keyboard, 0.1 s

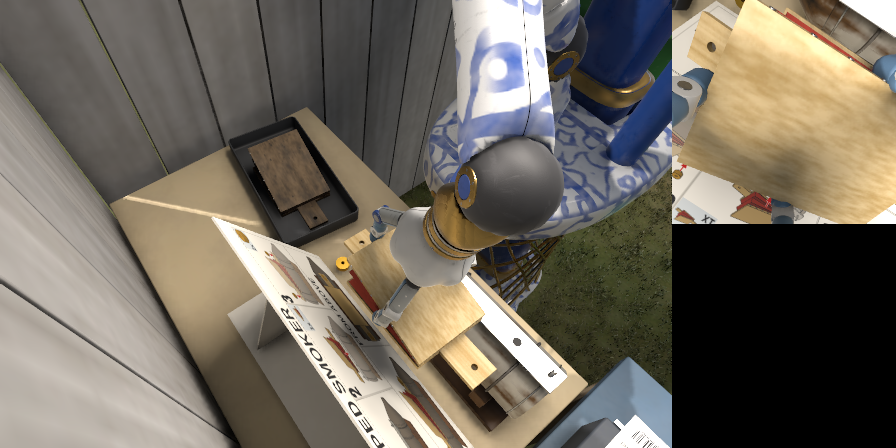R 81 497 258, -18 96 22, 55 28 -79, 108, tips 0 -53 148, 58 33 147, -58 32 147. Base. Camera 719, -1 83 55, 100 1 0

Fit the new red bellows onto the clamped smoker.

> s1 x15
